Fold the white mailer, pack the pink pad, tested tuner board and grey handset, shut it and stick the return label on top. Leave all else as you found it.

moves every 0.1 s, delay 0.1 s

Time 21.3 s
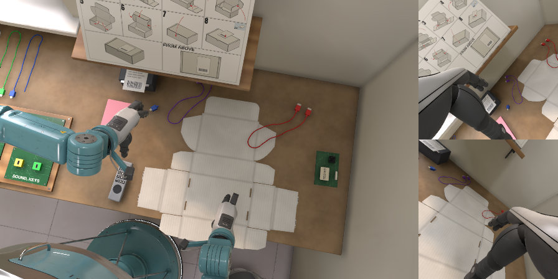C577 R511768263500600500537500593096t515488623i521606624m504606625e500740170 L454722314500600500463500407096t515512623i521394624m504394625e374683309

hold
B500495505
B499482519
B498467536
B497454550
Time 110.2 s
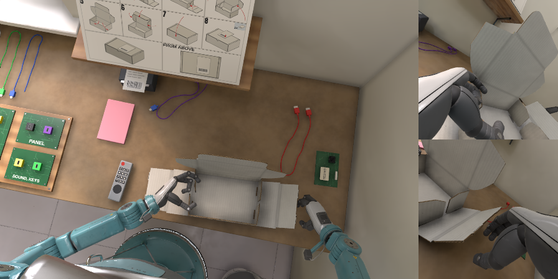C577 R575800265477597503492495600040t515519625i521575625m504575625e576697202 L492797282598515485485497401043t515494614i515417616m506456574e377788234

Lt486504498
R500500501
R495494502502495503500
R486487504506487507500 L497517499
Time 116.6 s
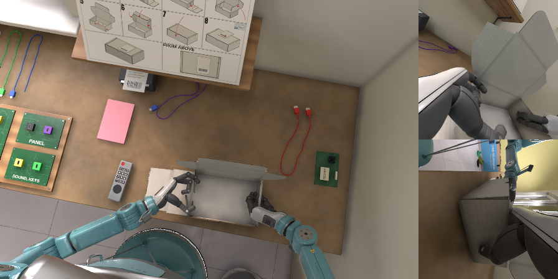C577 R542808279495571570401487507005t515537623i522557623m504557625e575730191 L491797282598515485485496401049t516500614i515416616m506456574e376788234

R501495501501495504500t504528487
R501495501501497503500t503521491i499490496m500487493
R501496501t503520492i499491496
R501497501t503521491i499490496
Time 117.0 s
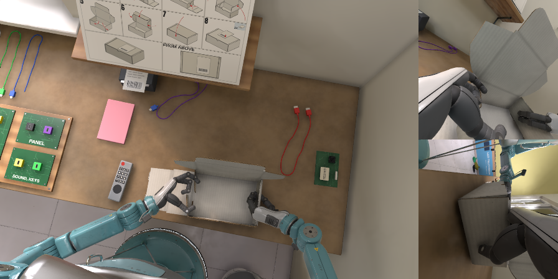C577 R542806279489571570402482502005t515537623i521557624m504557625e575731192 L491797282598515485485497401049t515500614i515416616m506456574e376788234

Rt504523490i499489495
Rt504527488i499486494m502485492
Rt505530486i499484493m502484491
Rt505530485m502483490 Li497498500
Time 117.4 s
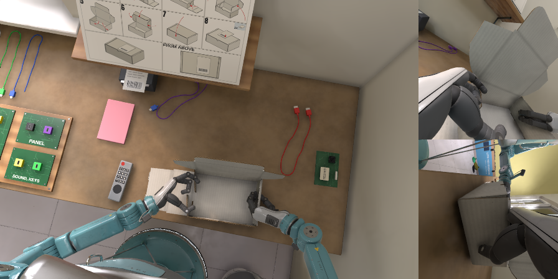C577 R542806279489571570402482502005t515537623i521557624m504557625e575730192 L491797282598515485485497401049t515500614i515416616m506456574e376788234

Rt504528486i498485493m501486492
R501505501501501499500t503521491i498490496m503488494
R501512501501504496500t503516494i499494498m504490495 Li497499500
R499513501500505495500t502512496i500496498m502491495
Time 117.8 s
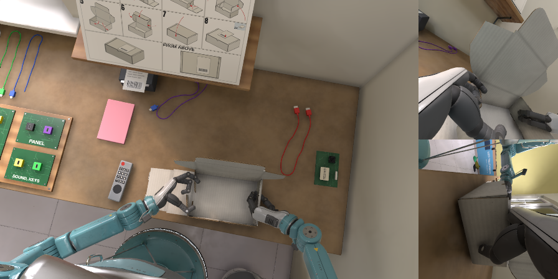C577 R542807279491571570401484504005t515537623i521557624m503557625e575731192 L491797282598515485485497401049t515500614i515416616m506456574e376788234

R499511500500505495500t501509497i500497499m501492496
R499511500499504497500t501508498i500499500
Ri500498499m500496499
Ri500499499m500497499
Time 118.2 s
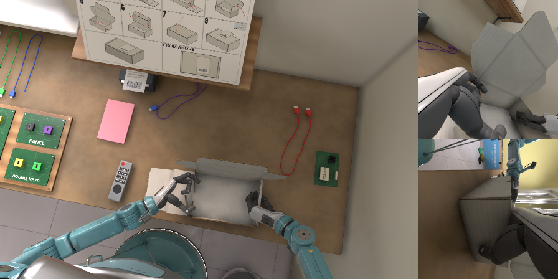C577 R542809279499572569401489510005t514536623i521556624m504556624e575730191 L491797282598515485485497401049t515500614i515416616m506456574e376788234

Rt502508497
Rt502507498
R501509500i500500501m500497499 Li498500499
R501512500
R501514500
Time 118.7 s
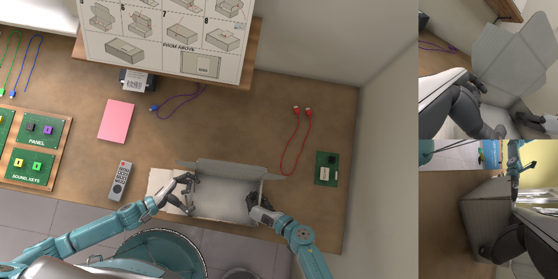C577 R542809279499573569401489510006t514535623i521557624m504556625e575730192 L491797282598515485485496401049t516500614i515416616m506456574e376788234

R501515500
R501516500
R502516500503499499500
R502516500t503508498
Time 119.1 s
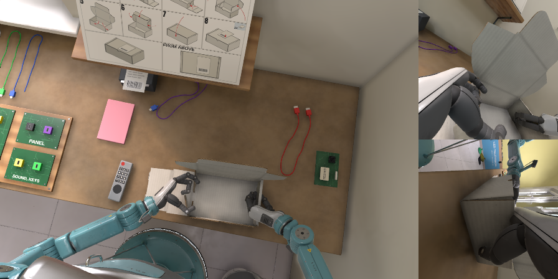C577 R542810279500574568401489511006t513535623i521556624m504556624e575731192 L491797281598515485485496401049t516500614i515416616m506456574e376788234

hold
hold
R502515500t503507498m500498499 L500510501
Rt501503499m500499500 L501504501502500501500
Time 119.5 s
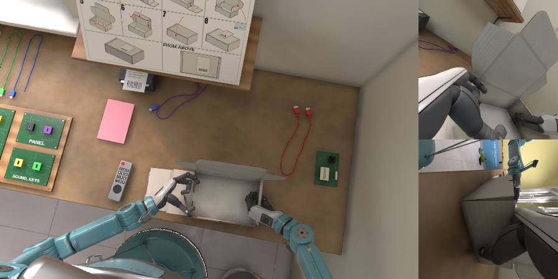C577 R542810279500574567401490511006t513534624i521556624m504555624e575731193 L491797281598515485485496401049t515500614i515416616m506456574e376788234

Rt500499500m500501500 L504496501505502503500i498499501
Rt500499500i500501500 L507488501509506505500
Rt500499500i500503500m500502500 L509485501515511510500i501501500
R503513500t501499500i500504500m500503500 L510485501519515514500t496500499
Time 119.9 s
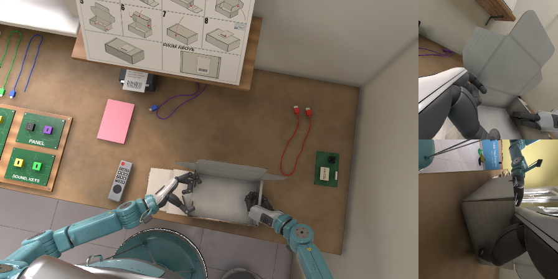C577 R541811279499575567401489511009t512532624i521557624m504556624e575731193 L493793281595523480479502402050t502500612i514415616m506456574e375787239

R503508500t501496500i500505500m500506500 L511486500520517517500t509494502
R503503500505500499500t502491500i500509501m500511500 L511488500521518518500t513491503
R503499501503500500500t502493500i500508501 L511490499521519519500t512492502
R502496501501499500500i500506501m500507501 L510494499520518519500t506495501e517442560
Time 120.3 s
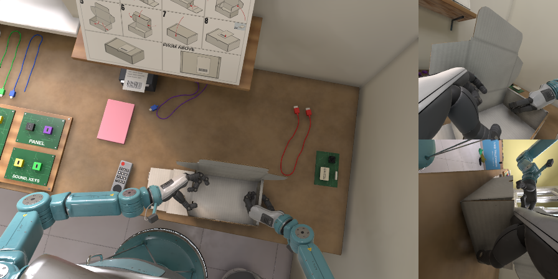C577 R542810279500574567401490511024t513526624i521565624m504565624e576730193 L497789280579553470453522414042t511494614i515416616m506456574e374775266

R501491501497499502500 L511498499520518519500t503498500
R500485501492499503500t501500501 L511502499521518518500
R500478501489498504500 L511503498521519518500
R501472501489498504500e505458523 L512503498520518519500
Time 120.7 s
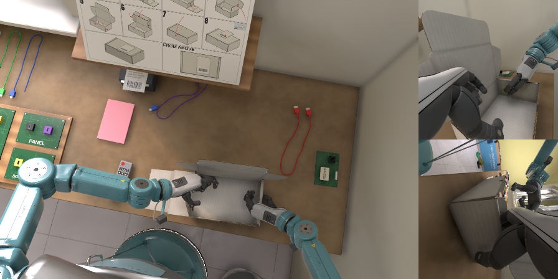C577 R542805279497580561401488510030t515524624i521569625m504570625e577724196 L500790279553580473427528438039t515490615i515416616m506456574e383751288

R502469501488498505500e503454525 L512503497520518519500
R501469502488498505500 L512505497520518518500
R500480501492499504500 L512511497520517517500e545463494
L514519497518515516500e541486488
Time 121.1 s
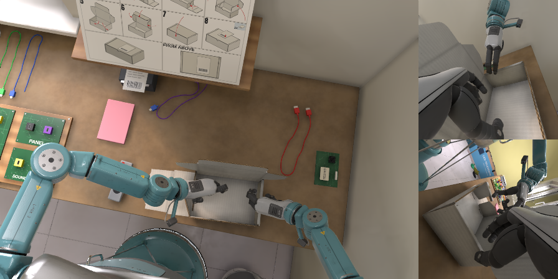C577 R543793279490588546402483510030t515524625i521569625m504570625e578707205 L504792279524596489407519468039t515490615i515416616m506456574e402726294

L515529496516514515500e537508484
L516536496514513513500e532524481
L513537496511510510500e524532481
L510532497508507506500e515533483
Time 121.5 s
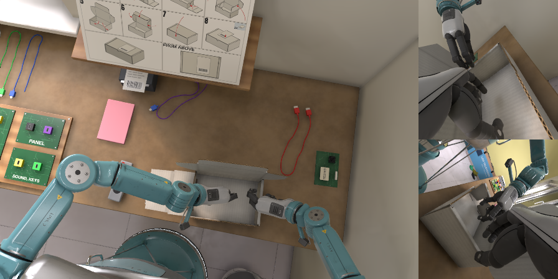C577 R543792279489588545402482511030t515524625i521569625m504570625e578705206 L509805278503600508401504489039t515490615i515416616m506456574e418727288

L505526499505503503500e506530487
L501520500502501501500e500525491
L500514500e497519494
L500510500e497514496
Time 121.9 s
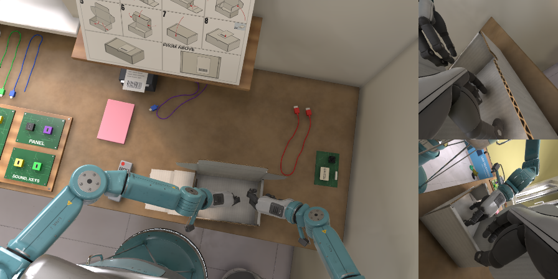C577 R542792279489588545402482510030t515524625i521569625m504570625e578705206 L511815278499599514400500494039t515490615i515417615m506456574e421739282

L499510500e499509497
Li501498501e500506498
hold
Lt501499501
R504499500498502501500t500504500i500498500m500497500 Li502498502
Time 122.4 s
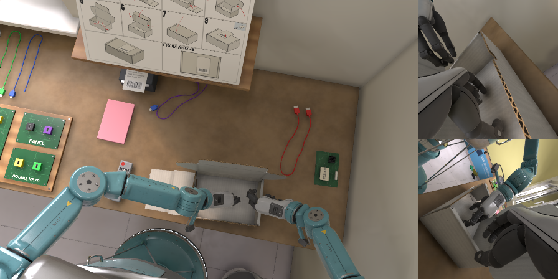C577 R542792279489588545402483510030t515524625i521569625m504570625e578705206 L511815278499599514400500494039t515491614i514417615m506456574e421741282

R519492497490516507500t500506500i500496500m500495500
R537486495482531513500t500506500i500496500m500495500 Li502497502
R550485497478539516500t500506500i500496500m500495500 Lt500499502
R554489502477541517500t500505500i500496500m500495500
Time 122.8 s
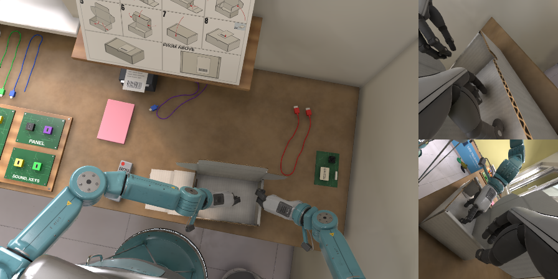C577 R550789277489593535409477535021t515529625i521566625m504565625e577700205 L511815278500599514400500494039t515491614i515417615m506456574e421741282

R549491516480534514500t500505500i500496500m500495500 Li501496502
R540492531485525510500t500505500i500495500m500495500
R526493541492512509500t500505500i500495500m500495500e498508536 Lt501498501
R513493544498501509500t500506500i500495500m500494500e497515543 Li501497502
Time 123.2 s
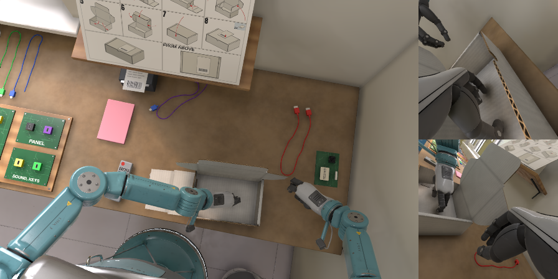C577 R570784283482597514443478579010t515535625i521561625m504559626e575695211 L512815278500599514400500494040t514491615i515416616m506456574e421741282

R498494540501493513500t500506500i500495500m500494500
R482494533503488518500i500495500m500495500 Lt502497501
R469495521504486522500i500495500
R460495509504486523500t500506498i500497499m500498499 Li501500501
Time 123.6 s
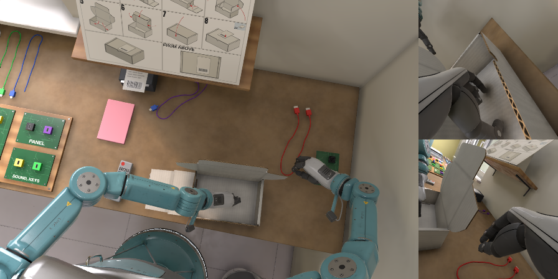C577 R568781299463592511443468575000t515541625i521555626m504552626e573703230 L512814278500599514400501494041t514491615i515414616m506456574e421741281

R470497493504489518500t501518493i499489495m501494497
R490500479504492510500t502520492i499488495m501493497 Lt502497501i501501501
R503502471502497503500t501511496i499493497m500497498
R503504470498501499500t500502499i500499499m499500500
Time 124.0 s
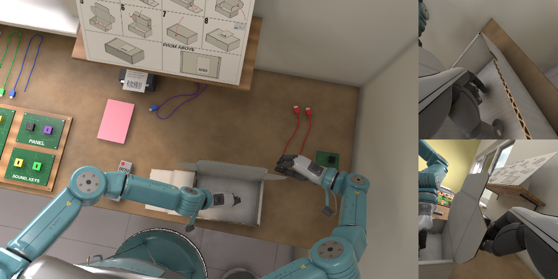C577 R556778297440579508442449563000t515545624i521553625m504549625e572711235 L512814278500599514400501494041t514491615i515414616m506456574e421741281

R500505472497504498500t500501499 Lt503497500i501502501
R498506475498506499500
R495507478503504502500t502513495i499490497m501496498
R490507480508500505500t503524489i498483493m501492496 Li501503501
